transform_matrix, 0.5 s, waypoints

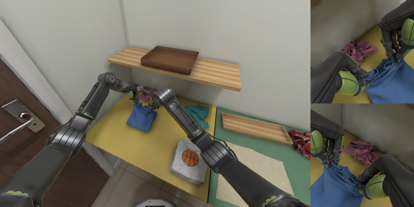R 590 25 114, 7 35 -93, 98 -18 0, 0, tips 15 36 125, 22 50 126, 4 53 126, -13 47 122, -28 49 109. L 631 111 113, -15 -18 -97, -79 61 0, 0, tips 15 -37 125, 22 -52 126, 4 -53 125, -12 -47 121, -27 -49 110. Base. Head 0 44. Camera 108 0 601, 72 -1 -69, -1 -100 0
right matrix: 0.171 0.983 0.066 0.590 0.919 -0.183 0.349 0.025 0.355 0.001 -0.935 0.114; gripper: 0.000; thumb: 0.015 0.036 0.125; index: 0.022 0.050 0.126; middle: 0.004 0.053 0.126; ring: -0.013 0.047 0.122; little: -0.028 0.049 0.109
left matrix: -0.595 -0.790 -0.145 0.631 -0.769 0.613 -0.180 0.111 0.231 0.005 -0.973 0.113; gripper: 0.000; thumb: 0.015 -0.037 0.125; index: 0.022 -0.052 0.126; middle: 0.004 -0.053 0.125; ring: -0.012 -0.047 0.121; little: -0.027 -0.049 0.110
base: 0.000 0.000 0.000
head: -0.007 0.762

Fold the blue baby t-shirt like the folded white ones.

right matrix: 0.171 0.983 0.067 0.593 0.920 -0.184 0.348 0.022 0.354 0.002 -0.935 0.105; thumb: 0.016 0.056 0.119; index: 0.020 0.039 0.121; middle: 0.004 0.048 0.124; ring: -0.013 0.048 0.122
left matrix: -0.595 -0.790 -0.144 0.633 -0.770 0.612 -0.180 0.109 0.231 0.003 -0.973 0.105; thumb: 0.016 -0.056 0.119; index: 0.020 -0.041 0.122; middle: 0.004 -0.050 0.123; ring: -0.012 -0.047 0.122
